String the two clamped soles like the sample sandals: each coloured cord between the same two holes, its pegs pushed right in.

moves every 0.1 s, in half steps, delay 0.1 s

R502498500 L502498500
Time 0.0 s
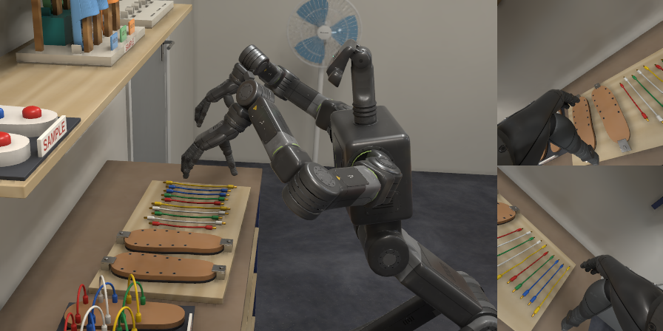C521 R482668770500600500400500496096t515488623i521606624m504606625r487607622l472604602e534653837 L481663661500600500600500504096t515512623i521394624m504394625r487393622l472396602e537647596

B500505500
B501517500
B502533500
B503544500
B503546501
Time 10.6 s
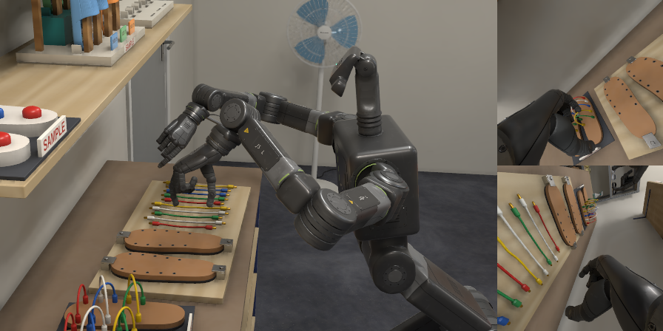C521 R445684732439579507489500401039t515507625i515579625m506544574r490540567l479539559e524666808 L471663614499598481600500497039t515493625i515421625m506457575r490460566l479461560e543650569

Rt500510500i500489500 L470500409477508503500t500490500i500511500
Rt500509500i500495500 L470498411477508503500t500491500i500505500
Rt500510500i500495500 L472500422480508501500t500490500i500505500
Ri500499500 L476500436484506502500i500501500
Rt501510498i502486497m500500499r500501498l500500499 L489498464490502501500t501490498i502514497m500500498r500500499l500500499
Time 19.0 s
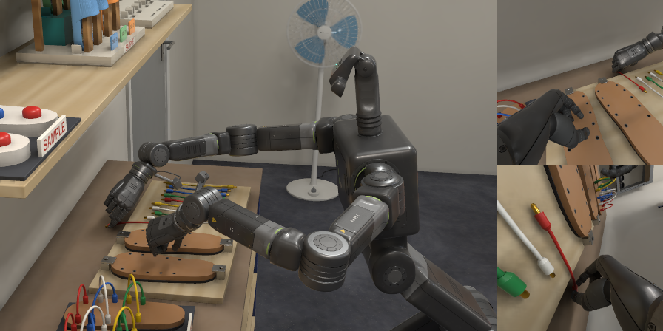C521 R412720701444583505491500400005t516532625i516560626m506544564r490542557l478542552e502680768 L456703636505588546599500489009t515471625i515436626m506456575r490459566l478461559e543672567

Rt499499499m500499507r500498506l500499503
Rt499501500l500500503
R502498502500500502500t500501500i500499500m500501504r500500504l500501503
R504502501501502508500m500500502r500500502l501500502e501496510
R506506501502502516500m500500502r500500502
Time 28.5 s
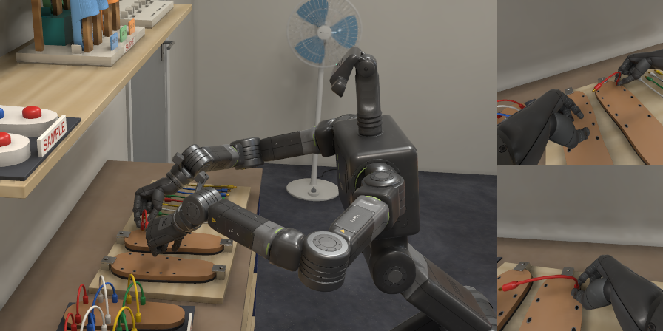C521 R436711682485580442403499524000t517538624i516558626m507545563r490543556l478542551e506692771 L456703636505588546599500489009t515471625i515436626m506456575r490459566l478461559e543672567

R506514499
R504512499
R502506500
R500502500
hold
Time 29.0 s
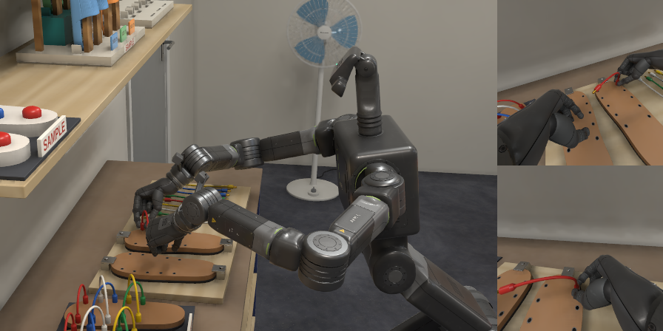C521 R436711681485580442403500524000t517538624i517558626m507545563r490543556l478542551e506692770 L456703636505588546599500489009t515471625i515436626m506456575r490459566l478461559e543672567

hold
hold
hold
hold
Rt500518493i503480492
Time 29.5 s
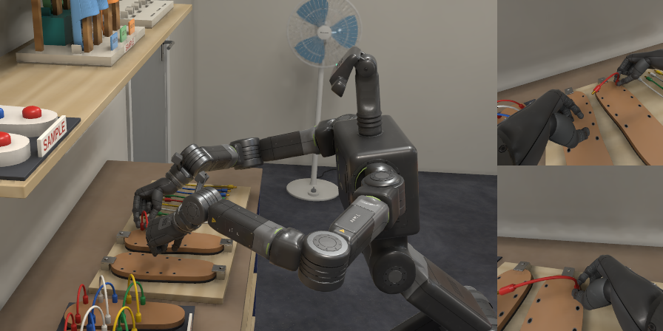C521 R436711681486580442403500524000t517537624i516558626m507545563r490543556l478542551e505692770 L456703636505588546599500489009t515471625i515436626m506456575r490459566l478461559e543672567

Rt500503499i500496499
Rt500499500i500501500
Rt500499500i500501500
Rt500499500i500502500
Rt500498500i500502500
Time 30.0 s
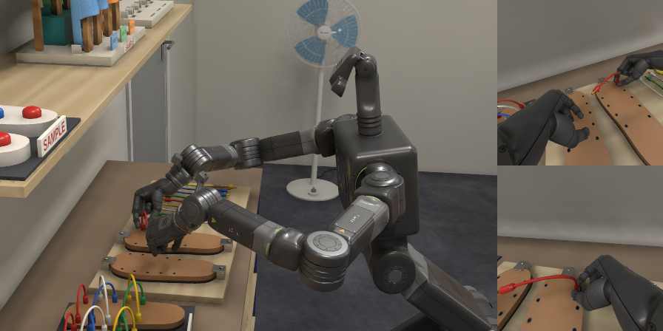C521 R436711681486581443403500524003t517535624i517560626m507545563r490543556l478542551e505692770 L456703636505588546599500489009t515471625i515436626m506456575r490459566l478461559e543672567

Rt500497499i499503499
hold
Rt499498500m500500502r500499502l500499501
Rm500499506r500498506l501498505
R502494502504500501500i500499500m500499504r500499504l500499503
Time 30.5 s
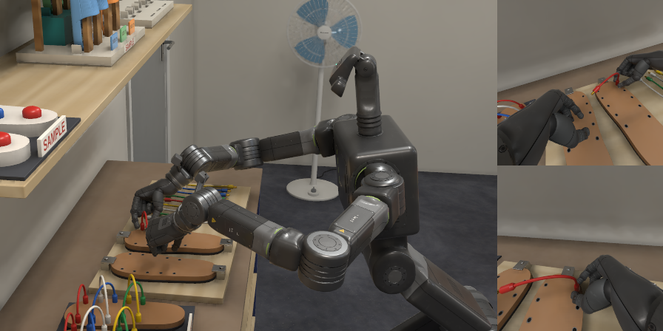C521 R436712681486581443403500524007t516532624i516563625m507545564r490542557l478541552e505692770 L456703636505588546599500489009t515471625i515436626m506456575r490459566l478461559e543672567

R502488500512500498500m499499507r500497504l501498505
R501482496521500495500r500498504l501499504e481460473
R501478494525500493500t499500500m500500505l501499504
R501478496527500496500
R501480496527500496500m500500502r500500502
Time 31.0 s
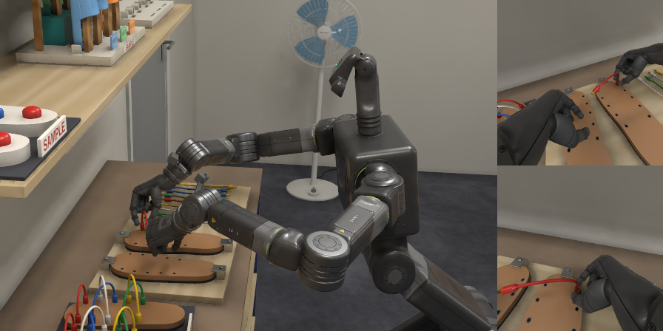C521 R436709681489589455403500524007t515531624i516562625m506544573r490539564l479539558e502685766 L456703636505588546599500489009t515471625i515436626m506456575r490459566l478461559e543672567

R500482498521500495500r500501501l500500501 L502498502
R502488500510500497500r500501501
R502496502r500501501
hold
hold
Rt500503500i500496500
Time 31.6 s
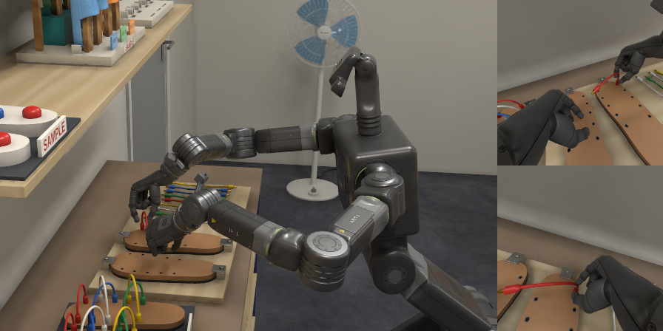C521 R435706681492594467403500524006t515531624i516562625m506544574r490540566l479539560e500680760 L456704636505588546599500489009t515471625i515436626m506456575r490459566l478461559e543672567

R502500500t500504500
Ri500496500
R502500502t500504500i500495500
Rt500503500
Rt500503500i501495500
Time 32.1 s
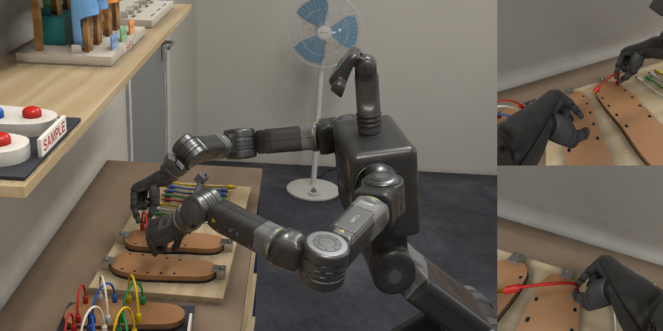C521 R435707680492594467403500524000t515536624i516557626m506544574r490540566l479539560e500680759 L456704636505588546599500489009t515471625i515436626m506456575r490459566l478461559e543672567

Rt500504500i501495500
Ri501494499
R503506504t500505500i501493499
R503514506t500506499i500497499
R505520507t500507498i501492498
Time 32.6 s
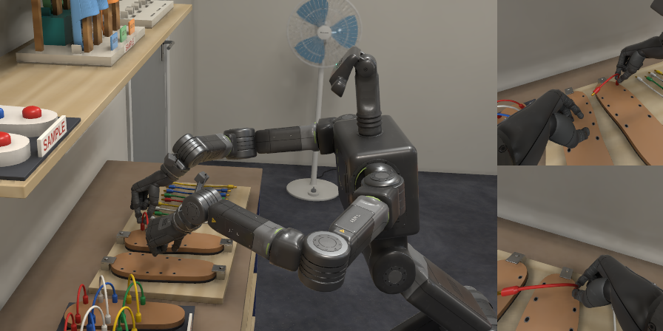C521 R436707681491594466403500524000t516538625i517554626m506544574r490540566l479539560e500680760 L456703636505588546599500489009t515471625i515436626m506456575r490459566l478461559e543672567

R503528504t500510496i501489496m500500498r500500498l500500499
R502528502t500510497m500500497l500500498
R500528502r500500497
R501526504m500500498l501501498
R503524506
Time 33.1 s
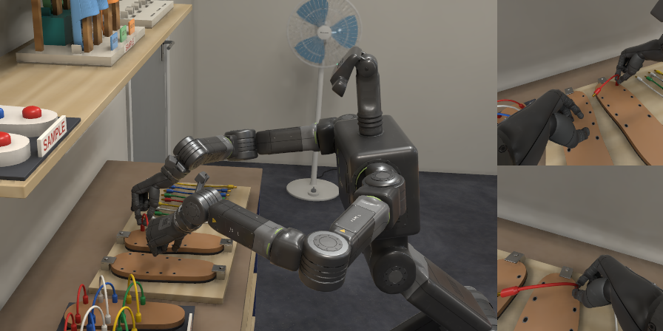C521 R435708681490593466403499524000t516538625i516553626m506544571r490540563l478539558e500681760 L456703636505588546599500489009t515471625i515436626m506456575r490459566l478461559e543672567

R505526507
R507526507
R507524505
R508526501
R506526501
